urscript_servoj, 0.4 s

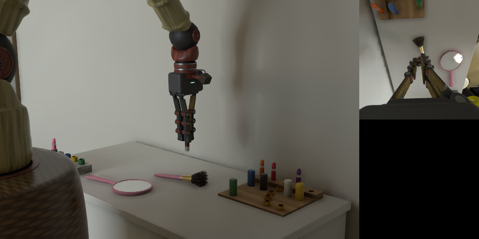R joints -11 26 31 78 -1 44 -78, 656 122 140, 2 -2 -100, -100 0 -2, 11. Torso joints 248. Base. Camera -308 -874 477, 67 71 -21, 73 -69 -1
servoj([-0.1988, 0.4548, 0.5417, 1.3677, -0.0253, 0.7594, -1.3579])
rq_move(235)
set_torso([0.248])
set_base([0.000, 0.000, 0.0000])

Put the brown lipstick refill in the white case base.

servoj([-0.3941, 0.4314, 0.5520, 1.3960, -0.0130, 0.7537, -1.1713])
rq_move(242)
set_base([0.000, 0.000, 0.0002])
